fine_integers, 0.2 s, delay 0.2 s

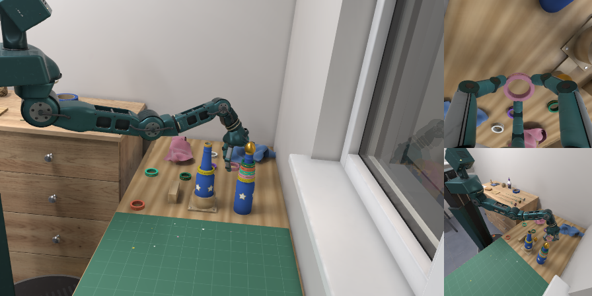R 724 -149 92, 0 0 -100, -88 48 0, 51, tips 0 -32 152, 30 17 152, -30 17 152. Base. Camera -141 -1241 759, 54 74 -40, 82 -56 9
72397,-14896,9214,-16045,26961,-4,5088,0,-3189,15207,3019,1743,15198,-2985,1723,15212,0,0,0

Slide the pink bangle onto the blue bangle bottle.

72375,-14897,12560,-16046,26963,-2,3550,0,-2577,15014,2200,1232,14980,-2170,1315,14999,29,0,1
